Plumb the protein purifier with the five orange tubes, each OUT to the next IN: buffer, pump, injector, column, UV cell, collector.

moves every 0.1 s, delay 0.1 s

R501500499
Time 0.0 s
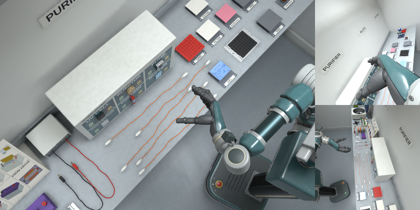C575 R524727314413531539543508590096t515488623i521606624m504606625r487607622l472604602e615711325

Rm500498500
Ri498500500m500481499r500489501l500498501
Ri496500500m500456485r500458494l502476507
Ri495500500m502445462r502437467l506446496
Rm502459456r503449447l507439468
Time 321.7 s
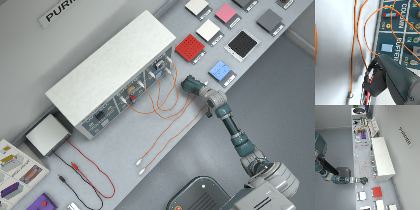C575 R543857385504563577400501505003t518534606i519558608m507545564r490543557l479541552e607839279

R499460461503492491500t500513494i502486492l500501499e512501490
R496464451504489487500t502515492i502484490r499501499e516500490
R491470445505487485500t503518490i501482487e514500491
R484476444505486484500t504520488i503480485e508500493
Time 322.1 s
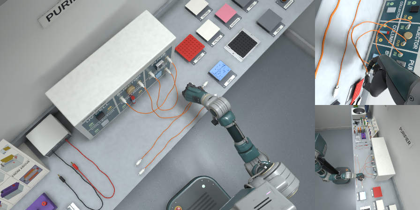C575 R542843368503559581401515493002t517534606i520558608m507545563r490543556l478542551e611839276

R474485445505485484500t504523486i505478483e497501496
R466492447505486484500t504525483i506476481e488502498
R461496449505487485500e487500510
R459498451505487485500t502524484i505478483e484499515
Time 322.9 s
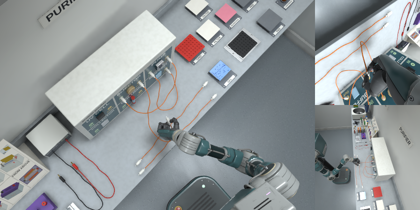C575 R511838327494546589428560464003t519534607i519557608m507546562r490543556l478542551e600839281

R444516486504486485500t502524483i505477482e454478540
R444519498504487486500t503525482i506476481e452477531
R448519515503490489500
R454517528501493492500
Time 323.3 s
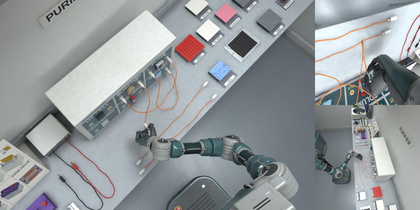C575 R484846325486541590453577458003t519534607i518557608m507546562r490543556l478542551e576829298

R462512536500495497500t502525482
R470507537499498500500
R477503530
R483501519
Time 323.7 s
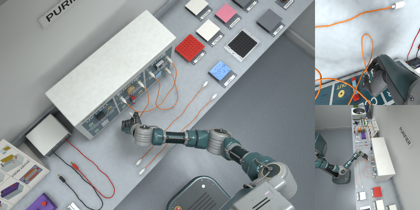C575 R470849340485541590457579457003t519534607i518558609m507546562r490543556l478542551e564821302

R491500508
R497500502t502523484i506477482
Rt501520487i505481486r500501499l500500499
Rt500515490i503484489m500500499r500501498
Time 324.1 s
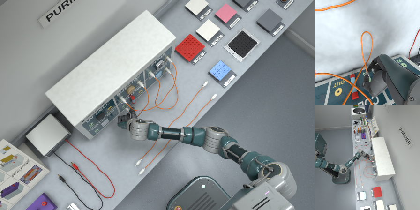C575 R467850343484541590457579456003t519534607i518558609m507546562r490543555l478542550e562819303

Rt500512493i503487492r500501499
hold
Rm500500501r500500501l500500501
hold
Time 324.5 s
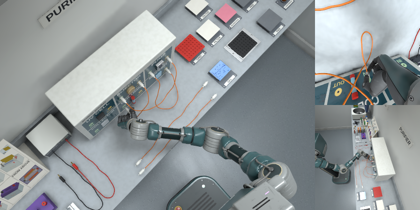C575 R467850343484542590457579456003t518534607i518557609m507546562r490544555l477542550e563819303

hold
R499499500499500499500
R497498502498501498500
R495498503498501498500
R496499502
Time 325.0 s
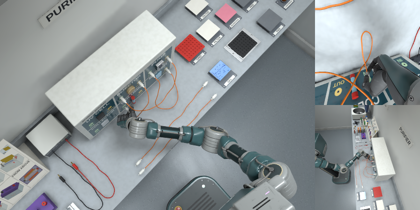C575 R466849344485544589458578455003t518534607i518557609m507546562r490544555l477542551e561818303

R498499502
R498499502
R498499501
R498499501
